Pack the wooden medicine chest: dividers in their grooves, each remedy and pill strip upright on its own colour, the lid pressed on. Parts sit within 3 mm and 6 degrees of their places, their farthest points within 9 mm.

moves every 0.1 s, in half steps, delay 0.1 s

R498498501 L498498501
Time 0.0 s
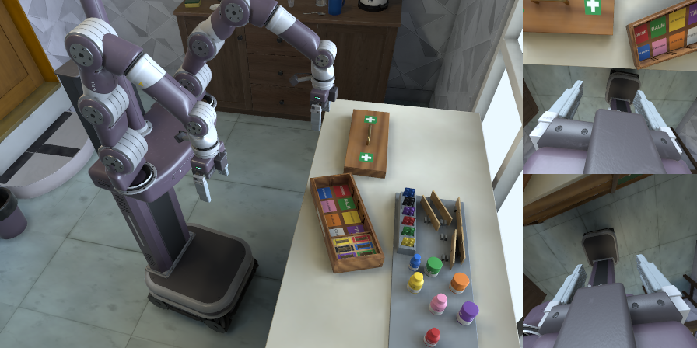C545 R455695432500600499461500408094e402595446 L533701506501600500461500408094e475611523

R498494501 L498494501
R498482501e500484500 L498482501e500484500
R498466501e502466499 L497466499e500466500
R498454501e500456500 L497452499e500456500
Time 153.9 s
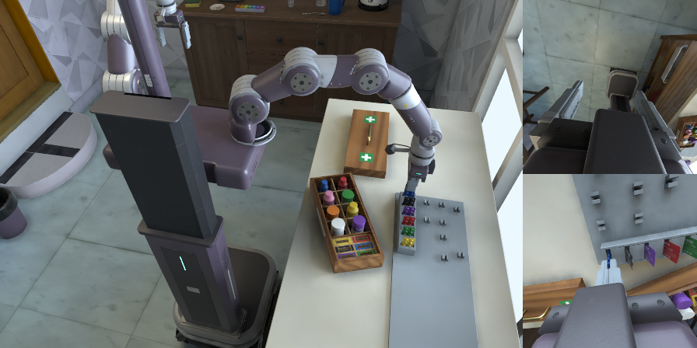C545 R603737462501600500475501403003e554628464 L405677599500600501597500475094e396587540

R480426480500496502500
R462434464500492500500
R445452445500488500500
R433470431500484502500
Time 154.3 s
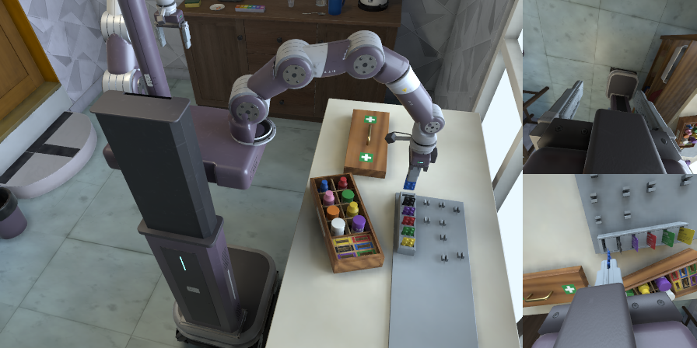C545 R598723456501600500480501402003e548614460 L405677600500600501597500475094e396587540

R427484427500484502500
R427490427500484500500
R427494427500484500500
R425500427500484500500
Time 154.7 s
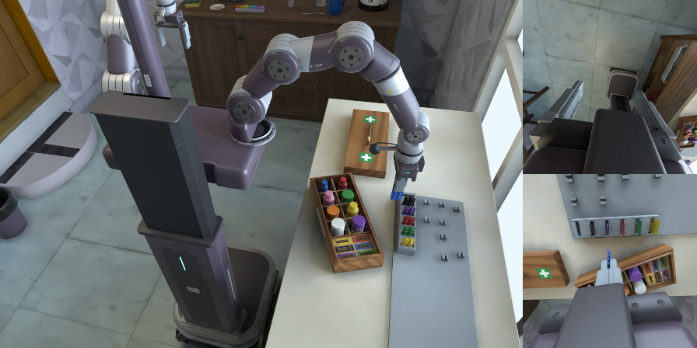C545 R583720441501600501492501400003e539607450 L405677599500600501597500475094e396587540

R425504427498482500500
R427508427498482502500
R427516429500484502500
R435526435500486500500
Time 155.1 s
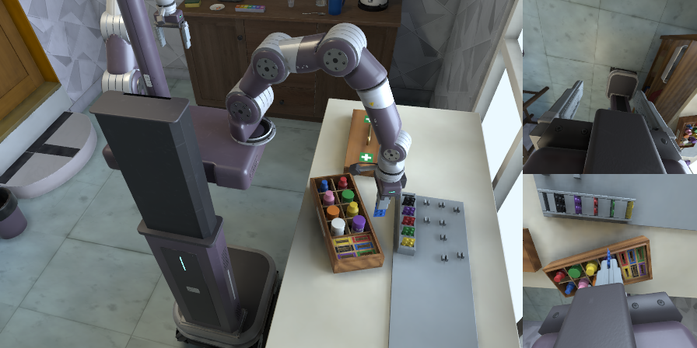C545 R567721425501600501505501400003e532605440 L404677599500600501597500475094e396587540

R446540447498488500500
R464544464498492500500 L498500500
R480540482
R492530494500498500500
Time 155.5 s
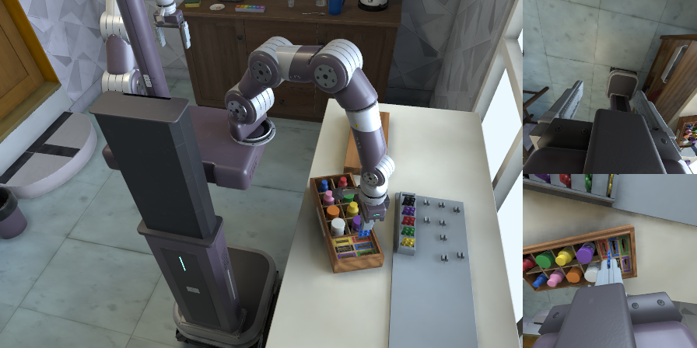C545 R557729415501600501512501401003e531611432 L404677599500600501597500475094e396587540

R496516500
R498506500
hold
hold
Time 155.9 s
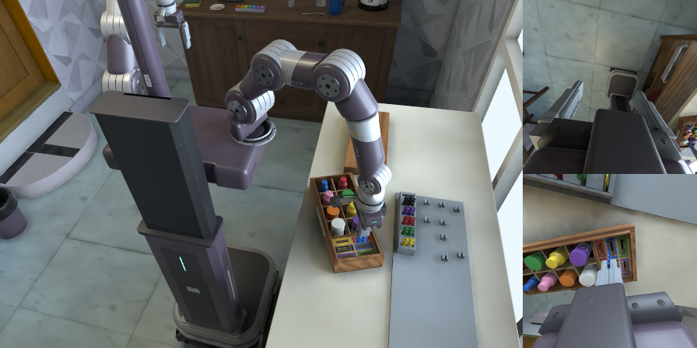C545 R557733415501600501513501401003e532613431 L405677599500600501597500475094e396587540

hold
hold
hold
R498498502
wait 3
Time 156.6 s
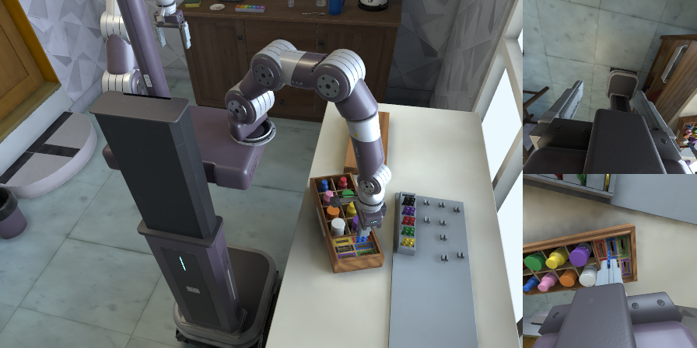C545 R557733415501600501513501401003e532613431 L404677599500600501597500475094e396587540

R508496494498500502500
R514494490496500502500
R510498492
R504502498
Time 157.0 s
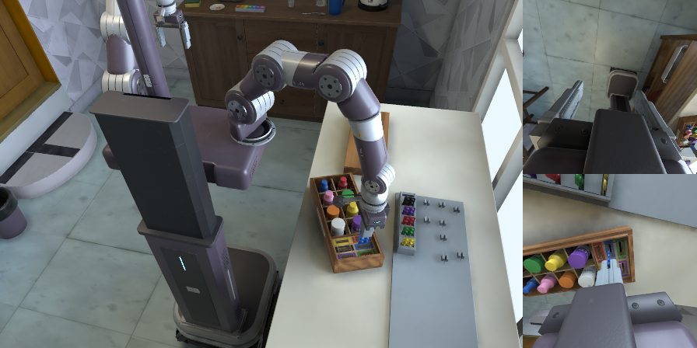C545 R559733414500600500513500401003e533613432 L405677599500600501597500475094e396587540

hold
hold
hold
R498500500
R498502500
